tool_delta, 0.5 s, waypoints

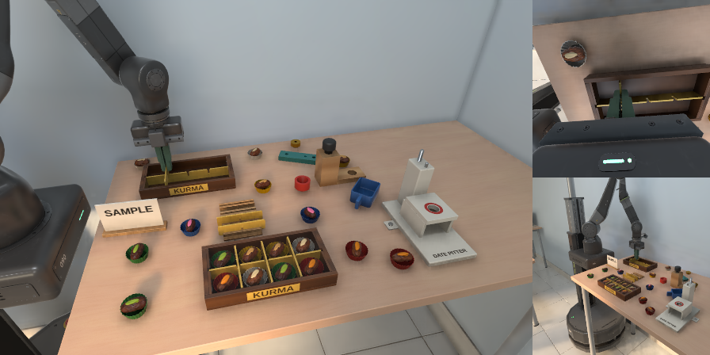R -261 443 683, 0 100 0, 98 0 20, 2. Base. Camera 1286, -1 58 81, 100 2 0

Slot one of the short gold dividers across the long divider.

R500500513500500500498 B500500500
